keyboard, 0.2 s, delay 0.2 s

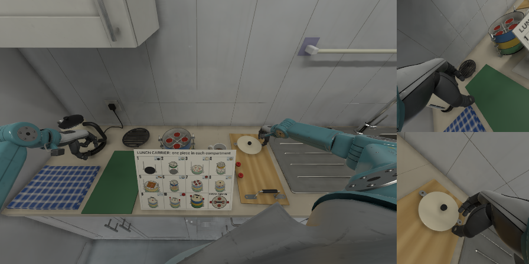R 372 611 544, 0 100 -1, 8 1 100, 38, tips 15 20 124, 24 73 125, 7 73 125. L -442 460 354, 1 100 0, -16 0 -99, 30, tips 15 -16 124, 15 -78 125, 6 -44 74. Base. Head -26 45. Camera 722, 0 70 71, 100 0 0

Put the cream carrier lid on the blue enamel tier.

B 1 -5 1.0
